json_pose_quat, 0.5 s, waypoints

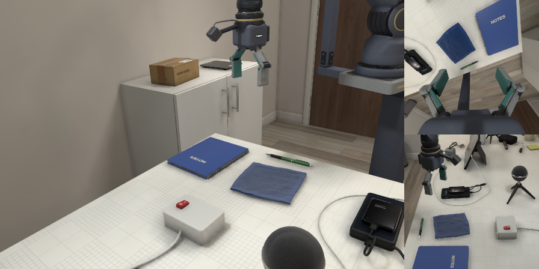R 475 -105 1011, 0 0 -100, -4 -100 0, 96. Camera 945 503 1209, -44 -80 -40, -87 50 -5
{"arm": {"position": [0.475, -0.105, 1.011], "rotation": [0.001, -1.000, 0.018, -0.001], "gripper": 0.096}}

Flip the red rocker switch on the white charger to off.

{"arm": {"position": [0.577, -0.068, 0.967], "rotation": [0.006, -0.991, 0.130, -0.018], "gripper": 0.041}}
